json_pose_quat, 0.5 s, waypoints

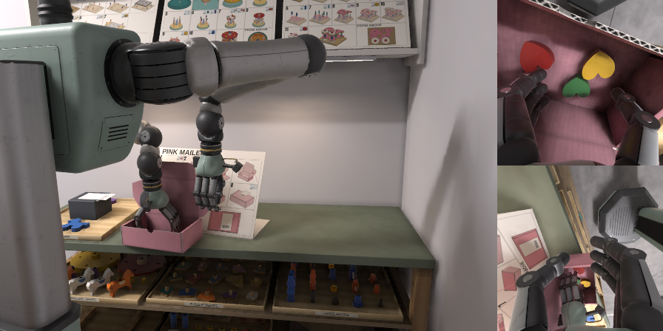R 399 -162 165, 7 3 -100, -100 2 -7, 30, tips 0 -25 145, 23 23 147, 0 23 147, -23 23 147. L 448 75 29, 8 0 -100, -29 96 -2, 97, tips 0 57 145, 23 -56 147, 0 -57 147, -23 -56 147. Base. Camera -587 -683 508, 90 37 -21, 38 -93 -2
{"right": {"position": [0.399, -0.162, 0.165], "rotation": [0.037, -0.701, 0.712, -0.012], "gripper": 0.030, "thumb": [0.000, -0.025, 0.145], "index": [0.023, 0.023, 0.147], "middle": [0.000, 0.023, 0.147], "ring": [-0.023, 0.023, 0.147]}, "left": {"position": [0.448, 0.075, 0.029], "rotation": [0.039, -0.149, 0.988, -0.005], "gripper": 0.097, "thumb": [0.000, 0.057, 0.145], "index": [0.023, -0.056, 0.147], "middle": [0.000, -0.057, 0.147], "ring": [-0.023, -0.056, 0.147]}, "base": [0.000, 0.000, 0.000]}

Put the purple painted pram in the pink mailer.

{"right": {"position": [0.399, -0.161, 0.165], "thumb": [0.000, -0.025, 0.146], "index": [0.023, 0.024, 0.147]}, "left": {"position": [0.447, 0.075, 0.067], "gripper": 0.096, "thumb": [0.000, 0.058, 0.145], "middle": [0.000, -0.056, 0.147], "ring": [-0.023, -0.056, 0.146]}}
